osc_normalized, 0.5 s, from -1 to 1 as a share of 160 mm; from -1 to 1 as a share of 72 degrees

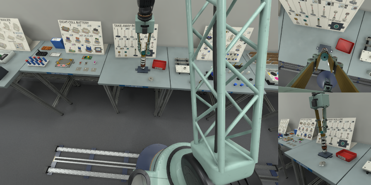R 806 237 219, 0 0 -100, 8 -100 0, 34. Camera 49 215 788, 53 4 -85, 8 -100 0

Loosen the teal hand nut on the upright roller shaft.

[0.001, 0.002, -0.004, 0.001, 0.000, -0.438, 0.49]
